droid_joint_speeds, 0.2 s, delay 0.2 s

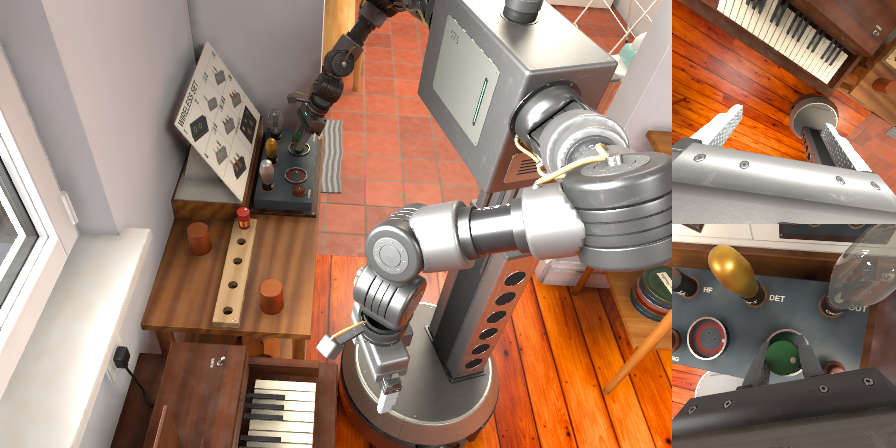R joints -18 71 -34 100 -10 -21 76, 330 -525 843, 45 3 -89, 5 -100 -1, 34. L joints -43 130 24 114 -54 15 142, 450 445 1168, 0 0 -100, 0 -100 0, 110. Torso joints 923. Base. Camera 670 821 1941, -24 -65 -73, -96 28 6

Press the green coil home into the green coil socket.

[-0.01, 0.00, 0.00, 0.01, 0.01, -0.01, 0.00, 0.52, 0.01, -0.01, 0.00, 0.01, 0.00, 0.00, 0.00, 0.00, 0.000, 0.000, 0.000, 0.00]
